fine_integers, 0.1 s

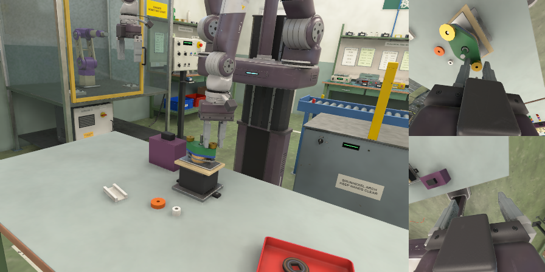R 325 -384 369, 0 -1 -100, 0 -100 1, 94. L 390 103 168, 1 0 -100, -76 65 -1, 32. Base. Camera 1006 547 438, -75 -58 -31, -63 77 7
32489,-38386,36913,31333,-1,-21,9400,39024,10296,16791,-13079,28500,-65,3151,0,0,0

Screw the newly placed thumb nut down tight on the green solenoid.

32472,-38377,36924,31331,0,-15,9400,39045,10333,16820,-19152,24823,-23,3151,-6,-17,1
